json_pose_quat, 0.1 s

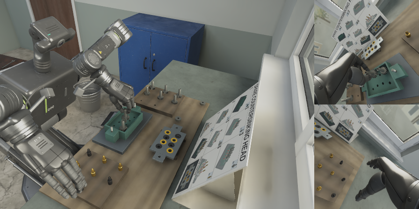R 550 -353 166, 0 0 -100, 100 -1 0, 96, tips 15 -12 123, 21 106 124, 4 106 125, -13 107 122, -28 104 102. L 522 -19 127, 1 25 -97, -99 -11 -4, 1, tips 15 -34 125, 16 -57 126, 6 -44 69, -10 -41 61, -22 -40 56. Base. Camera 875 -550 633, -31 74 -60, 91 42 5
{"right": {"position": [0.550, -0.353, 0.166], "rotation": [0.000, 0.710, 0.705, 0.001], "gripper": 0.096, "thumb": [0.015, -0.012, 0.123], "index": [0.021, 0.106, 0.124], "middle": [0.004, 0.106, 0.125], "ring": [-0.013, 0.107, 0.122], "little": [-0.028, 0.104, 0.102]}, "left": {"position": [0.522, -0.019, 0.127], "rotation": [0.096, -0.742, 0.659, 0.080], "gripper": 0.001, "thumb": [0.015, -0.034, 0.125], "index": [0.016, -0.057, 0.126], "middle": [0.006, -0.044, 0.069], "ring": [-0.010, -0.041, 0.061], "little": [-0.022, -0.040, 0.056]}, "base": [0.000, 0.000, 0.000]}

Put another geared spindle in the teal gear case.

{"left": {"position": [0.521, -0.020, 0.117], "rotation": [0.096, -0.741, 0.659, 0.079], "gripper": 0.000, "thumb": [0.015, -0.038, 0.124], "index": [0.016, -0.054, 0.125], "middle": [0.006, -0.043, 0.070], "ring": [-0.010, -0.041, 0.062], "little": [-0.021, -0.040, 0.055]}}
